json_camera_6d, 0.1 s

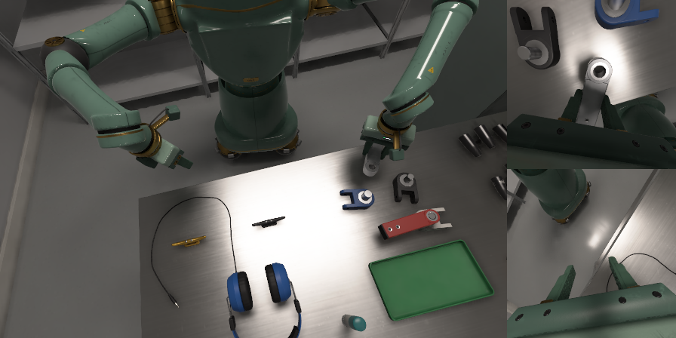R -196 -29 666, 22 21 95, 83 47 -30, 62. L 337 -46 724, 9 45 89, -93 -28 23, 35. Camera 684, -7 -45 -89
{"right": {"position": [-0.196, -0.029, 0.666], "rotation": [0.509, -0.858, 0.072, 0.831, 0.469, -0.299], "gripper": 0.062}, "left": {"position": [0.337, -0.046, 0.724], "rotation": [-0.354, 0.846, -0.398, -0.931, -0.280, 0.233], "gripper": 0.035}}

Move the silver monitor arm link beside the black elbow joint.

{"right": {"position": [-0.142, -0.034, 0.669], "rotation": [0.640, -0.762, -0.098, 0.685, 0.624, -0.376], "gripper": 0.062}, "left": {"position": [0.311, -0.040, 0.722], "rotation": [0.021, 0.888, -0.459, -0.997, 0.054, 0.060], "gripper": 0.024}}
